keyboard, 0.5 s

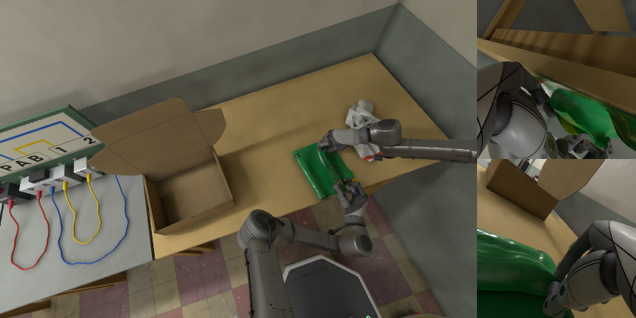R 248 837 409, -45 89 6, -88 -45 11, 0, tips 19 46 121, 19 61 123, 7 48 68, -11 47 60. L 294 823 269, -34 -15 93, -80 -48 -37, 17, tips 16 -27 122, 18 -75 123, 6 -47 80, -11 -43 71. Base. Camera 1693, -11 90 42, 99 12 0

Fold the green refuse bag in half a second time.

L> d14 f2 w5 k1 l4 x1
